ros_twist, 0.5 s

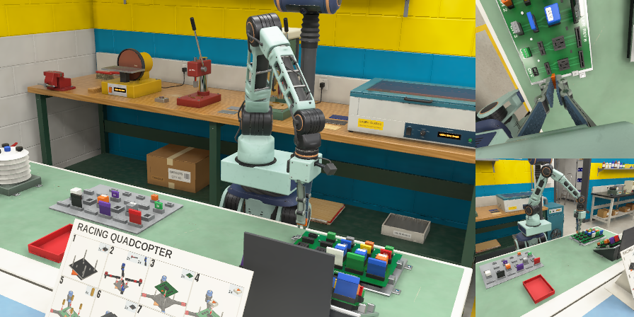R 329 310 108, -1 -1 -100, 100 1 -1, 7. Base. Camera 1628 828 744, -83 -47 -32, -50 87 2

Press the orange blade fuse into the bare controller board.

twist: {linear: {x: -0.029, y: 0.130, z: -0.044}, angular: {x: 0.00, y: 0.00, z: 0.00}}
gripper: {position: 0.000}
cmd_vel: {linear: {x: 0.000, y: 0.000}, angular: {z: 0.000}}
